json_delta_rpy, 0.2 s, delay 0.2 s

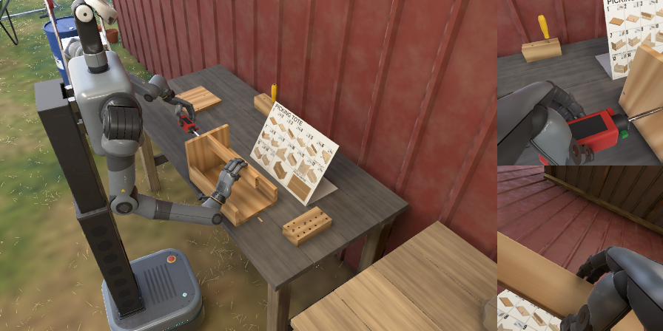R 466 -118 970, 90 42 -11, 10 3 99, 58, tips 18 9 124, 27 83 125, 6 83 124, -16 84 121. L 382 305 959, -7 -50 -86, -96 -18 19, 35, tips 13 -18 124, 26 -69 124, 6 -70 124, -15 -71 120. Base. Camera 6 -1252 2048, 31 69 -66, 91 -42 -1

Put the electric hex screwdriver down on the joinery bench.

{"right": {"position": {"x": -3.8, "y": -2.5, "z": 1.3}, "grip": 0.56, "thumb": {"thumb_x": -5.3, "thumb_y": -45.4, "thumb_z": 14.4}, "index": {"index_x": 1.0, "index_y": 23.9, "index_z": 5.0}, "middle": {"middle_x": 0.5, "middle_y": 14.9, "middle_z": 3.0}, "ring": {"ring_x": 2.0, "ring_y": 6.5, "ring_z": 0.5}}, "left": {"position": {"x": -3.5, "y": 14.4, "z": 2.3}, "grip": 0.21}}
